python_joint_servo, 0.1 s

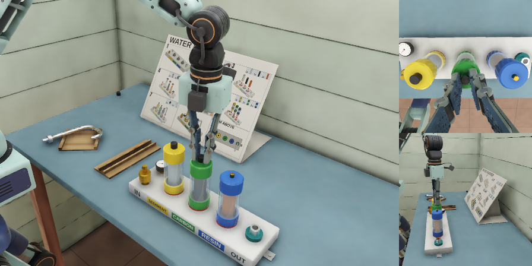R joints 16 33 -47 96 27 63 -86, 355 -384 1027, 1 0 -100, 26 -97 0, 15. Torso joints 377. Base. Camera -163 -768 1471, 68 52 -52, 63 -78 4
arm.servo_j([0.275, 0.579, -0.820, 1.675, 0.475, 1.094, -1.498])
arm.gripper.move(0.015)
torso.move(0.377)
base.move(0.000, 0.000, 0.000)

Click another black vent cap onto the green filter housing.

arm.servo_j([0.280, 0.587, -0.815, 1.676, 0.479, 1.089, -1.501])
arm.gripper.move(0.008)
